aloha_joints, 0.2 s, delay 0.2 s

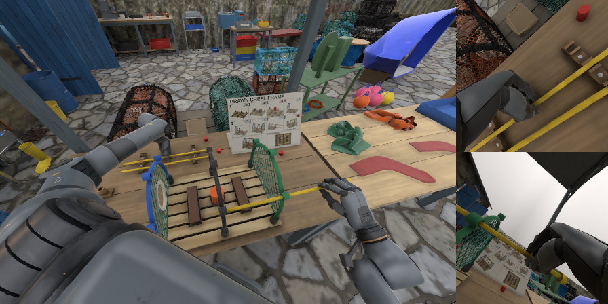R joints -21 47 -21 126 7 16 26, 477 -148 213, 67 57 -48, 38 30 88, 4, tips 17 34 123, 24 54 125, 6 55 125, -13 56 121. L joints 13 65 -21 74 64 -72 36, 483 560 27, -40 -30 -87, -69 -52 50, 5, tips 17 -34 124, 24 -55 124, 6 -55 124, -13 -54 121. Torso joints 704. Base. Camera 122 33 657, 61 28 -74, 42 -91 0
[0.234, 1.131, -0.360, 1.297, 1.117, -1.257, 0.628, 0.05, 0.017, -0.034, 0.124, 0.024, -0.055, 0.124, 0.006, -0.055, 0.124, -0.013, -0.054, 0.121, -0.371, 0.828, -0.373, 2.193, 0.122, 0.280, 0.453, 0.04, 0.017, 0.034, 0.123, 0.024, 0.054, 0.125, 0.006, 0.055, 0.125, -0.013, 0.056, 0.121, 0.704, 0.000, 0.000, 0.000]

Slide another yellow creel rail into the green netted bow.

[0.235, 1.131, -0.361, 1.297, 1.115, -1.258, 0.633, 0.00, 0.019, -0.054, 0.116, 0.023, -0.048, 0.121, 0.006, -0.050, 0.122, -0.013, -0.048, 0.119, -0.374, 0.830, -0.371, 2.197, 0.123, 0.280, 0.456, 0.06, 0.017, 0.033, 0.123, 0.024, 0.056, 0.125, 0.006, 0.056, 0.125, -0.013, 0.057, 0.121, 0.704, 0.000, 0.000, 0.000]
